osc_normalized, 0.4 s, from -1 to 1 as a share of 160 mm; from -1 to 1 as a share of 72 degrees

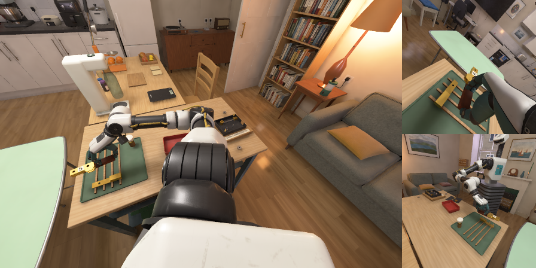R 446 -366 887, 9 7 -99, 78 61 12, 44, tips 15 18 124, 23 77 126, 6 77 125, -10 43 56, -22 42 51. Base. Head -85 48. Camera 21 -85 1430, 3 -67 -75, -99 -10 5

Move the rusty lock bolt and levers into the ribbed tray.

[0.004, 0.076, -0.307, 0.003, 0.000, -0.071, 0.40, 0.000, 0.000, 0.000, 0.000, 0.000, 0.000, 0.000, 0.000, 0.000, 0.000, 0.000, 0.000, 0.000, 0.000, 0.000, 0.000, 0.000, 0.000, 0.000, 0.000]
